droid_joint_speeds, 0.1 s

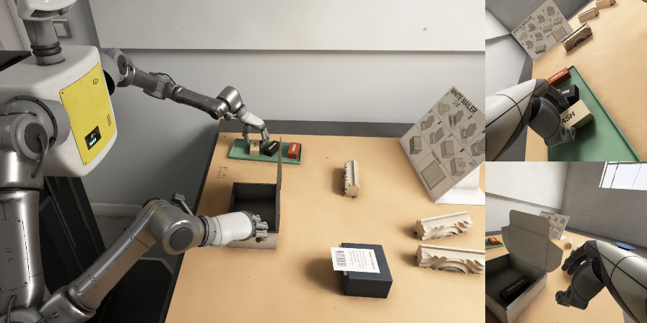R joints 8 43 -15 133 43 -60 40, 554 -205 172, 14 50 -85, 94 19 27, 43, tips 14 22 134, 25 80 136, 7 80 135, -11 81 131. L joints 2 60 -20 116 34 -58 38, 544 442 34, 0 0 -100, -100 2 0, 33, tips 14 -26 134, 24 -75 135, 6 -75 135, -11 -74 132. Torso joints 727. Base. Camera 617 -813 805, -8 82 -56, 100 9 -2

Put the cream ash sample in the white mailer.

[0.00, 0.00, 0.00, 0.00, 0.00, 0.00, 0.00, 0.59, 0.000, 0.000, 0.000, 0.000, 0.000, 0.000, 0.000, 0.000, 0.000, 0.000, 0.000, 0.000, 0.03, 0.15, 0.10, 0.18, 0.15, -0.15, 0.06, 0.82, 0.000, 0.000, 0.000, 0.000, 0.000, 0.000, 0.000, 0.000, 0.000, 0.000, 0.000, 0.000, 0.001, 0.000, 0.000, 0.00]
